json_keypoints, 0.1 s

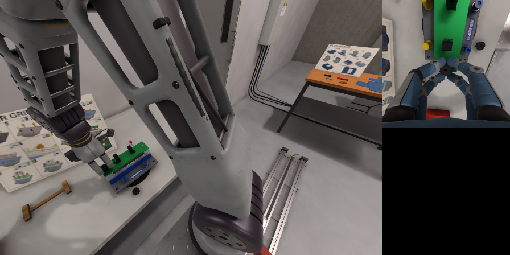R 687 158 124, 4 0 -100, -99 -12 -3, 0, tips 19 -8 147, 18 8 147, -18 9 147, -18 -10 147. Base. Camera 258 129 564, 51 -54 -66, -73 -69 0
{"arm": {"points": [683.2, 158.2, 244.0, 697.6, 158.8, 124.5, 677.3, 156.4, 123.8], "thumb": [18.6, -7.9, 147.3], "index": [18.4, 8.5, 147.0], "middle": [-18.4, 9.0, 147.4], "ring": [-18.4, -10.2, 147.1]}, "base": [0.0, 0.0, 0.000]}

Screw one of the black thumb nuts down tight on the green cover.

{"arm": {"points": [683.2, 158.5, 244.0, 697.5, 155.4, 124.4, 677.7, 159.6, 123.7], "thumb": [18.6, -3.4, 144.8], "index": [18.4, 3.0, 144.0], "middle": [-18.4, 2.4, 144.4], "ring": [-18.4, -3.7, 144.1]}, "base": [0.0, 0.2, 0.000]}
